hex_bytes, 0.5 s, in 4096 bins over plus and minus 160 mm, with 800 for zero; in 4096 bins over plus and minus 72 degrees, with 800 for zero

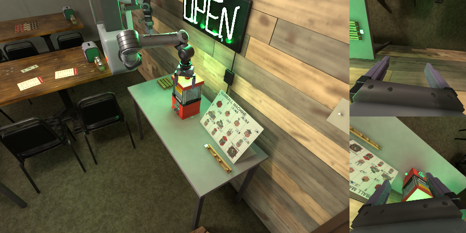R 60 723 1020, 0 100 0, -96 0 26, 94. L -247 795 1976, 0 100 0, -41 0 91, 94. Base. Camera 1854, 0 70 72, 100 0 0

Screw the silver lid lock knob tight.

done
